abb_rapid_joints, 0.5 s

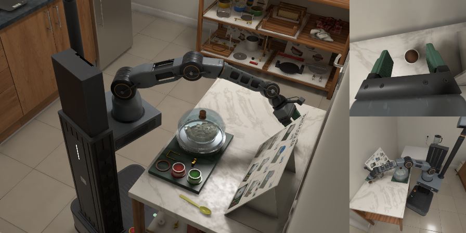R joints 50 60 50 -32 28 -137, 501 -605 121, 25 -69 -68, -94 -34 0, 70. Torso joints 505. Base. Camera -742 -1157 1222, 52 55 -65, 74 -68 2
MoveAbsJ [50.3,60.3,50.0,-31.6,28.1,-137.3], vmax, fine, tool0;
g_MoveTo 70.5;
Set_torso [504.7];
Set_base [0.0,0.0,0.0];

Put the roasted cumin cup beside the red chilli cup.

MoveAbsJ [50.5,67.4,45.3,-34.4,26.0,-134.4], vmax, fine, tool0;
